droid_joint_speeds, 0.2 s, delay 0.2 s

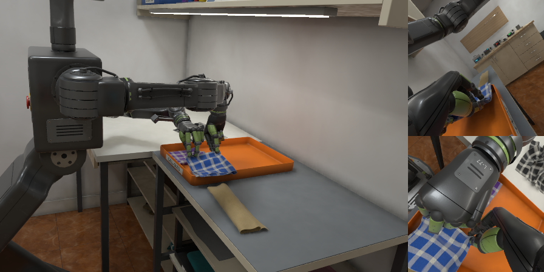R joints 88 -4 -98 50 94 -80 -35, 532 28 877, 1 -56 -83, 2 83 -56, 0, tips 14 38 125, 25 48 125, 4 48 125, -10 43 56, -22 42 51. L joints 43 40 -55 95 119 -51 -70, 433 22 875, 0 -58 -82, 2 82 -57, 0, tips 14 -35 126, 25 -50 125, 2 -50 126, -10 -43 56, -22 -42 51. Torso joints 386. Base. Camera -55 -1036 1318, 43 85 -30, 90 -43 7

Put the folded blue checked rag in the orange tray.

[-0.22, -0.33, 0.15, -0.48, -0.27, 0.01, -0.13, 1.00, 0.000, 0.000, 0.000, 0.000, 0.000, 0.000, 0.000, 0.000, 0.000, 0.000, 0.000, 0.000, 0.000, 0.000, 0.000, -0.21, 0.07, 0.12, -0.16, 0.18, -0.14, -0.36, 1.00, 0.000, 0.000, 0.000, 0.000, 0.000, 0.000, 0.000, 0.000, 0.000, 0.000, 0.000, 0.000, 0.000, 0.000, 0.000, 0.015, 0.000, 0.000, 0.00]
